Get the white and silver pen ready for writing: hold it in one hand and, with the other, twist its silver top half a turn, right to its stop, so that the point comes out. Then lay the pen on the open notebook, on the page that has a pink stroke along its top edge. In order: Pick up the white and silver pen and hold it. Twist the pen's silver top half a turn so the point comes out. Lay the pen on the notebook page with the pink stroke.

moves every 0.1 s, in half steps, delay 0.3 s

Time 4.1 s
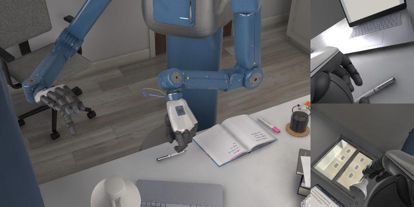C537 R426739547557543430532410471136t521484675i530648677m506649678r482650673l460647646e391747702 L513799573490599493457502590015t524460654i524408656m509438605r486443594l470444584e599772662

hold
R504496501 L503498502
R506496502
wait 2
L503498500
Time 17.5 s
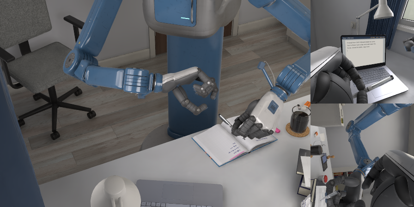C537 R546725547574555462562466571014t524542654i524592657m509562606r486557594l470555585e417733628 L566752542430571508521511597000t523445653i527424656m509436589r486439579l469440572e676729658

R530514493484480511500 L522490491
R521508496490486507500
R508502499495494504500 L498498503
hold
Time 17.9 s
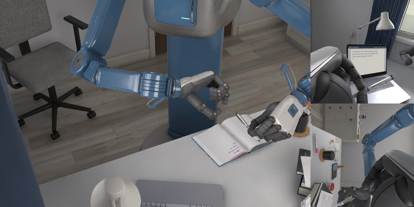C537 R557729545577556469548482586014t524542654i524592657m509562606r486557594l470555585e428727616 L577748536425565507524517596000t523445653i527424656m509436589r486439579l469440572e679725659

Lt507475486i506526480
R500496503500500500500
R500498503
hold
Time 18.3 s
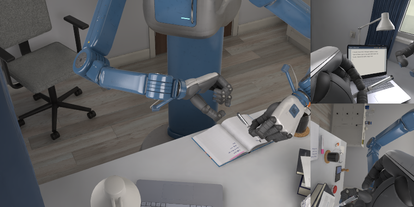C537 R559730544577557470545486588014t524542654i524592657m509562606r486557594l470555585e432724613 L577748536424565507524517596000t523445653i527424656m509436589r486439579l469440572e679725659

L498498503
L496498505
hold
hold
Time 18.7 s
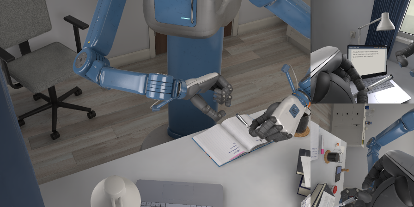C537 R559730544577557470545486588014t524542654i524592657m509562606r486557594l470555585e432724613 L577748536424565507524517596000t524445654i526424656m509436589r486439579l469440572e679725660

hold
R506500502500500503500t500501500i500499500
R513502502500502507500t501506498i501495498m500500497r500500498l500500498
R522504501502504511500t500502500i500498500m500501500r499500500l501500500e520488483
R527506500502506514500t500505498i501495498m500500498r500500498l500500498e524484481
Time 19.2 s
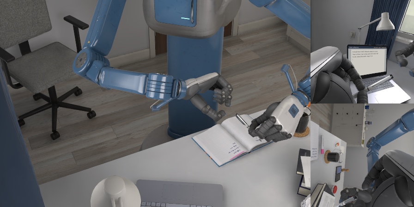C537 R559730544577557470545486588014t524542654i524592657m509562606r486557594l470555585e432724613 L577748537425565507524517596000t524445654i526424656m509436589r486439579l469440572e679725660

R531510498501506516500t500498501i500501501m500500502r500500501l500500501e527480478
R532514497501506516500t500498501
R529518494500504510500
R525518494 L498496503
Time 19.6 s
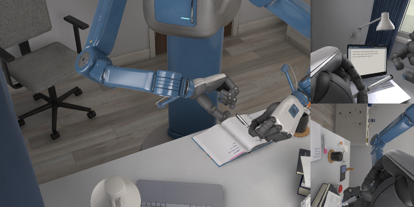C537 R564732544571564469548489587007t525546653i525588655m509562604r486557593l470555583e435722610 L577748537425565507524517596000t524445654i526424656m509436589r486439579l469440572e679725660

R519518494
R514514495e512492491
R506506499e504488491
R500500500
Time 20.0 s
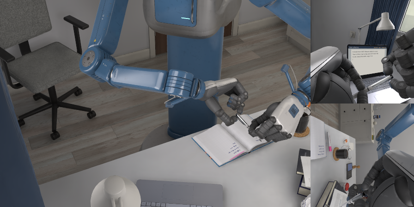C537 R570737542566568468551491586011t525544654i525590657m509562606r486557594l469555584e440719607 L577748537425565507524517596000t524445654i526424656m509436589r486439579l469440572e679725660

hold
hold
hold
hold
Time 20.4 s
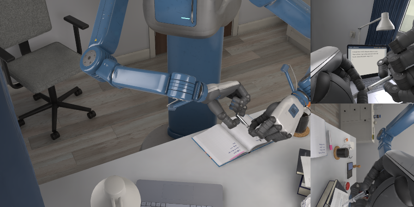C537 R571739541566568468551492586011t525544654i525590657m509562606r486557594l469555584e440718606 L577748537425565507524517596000t524445654i526424656m509436589r486439579l469440572e679725660

R496496505
R495496506
hold
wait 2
Rt500504500i500497500
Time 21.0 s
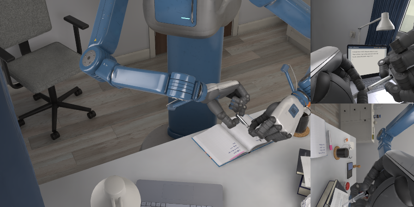C537 R571738541566568467551492586011t525544654i525590657m509562606r486557594l469555584e440718606 L577748537424565507524517596000t524445654i526424656m509436589r486439579l469440572e679725660

Rt500506500i500495500 Lt507475487
Ri500495500
Ri501495500
Rt500502500i501495500
Rt500502500i501495500
Rt500498500i500495500
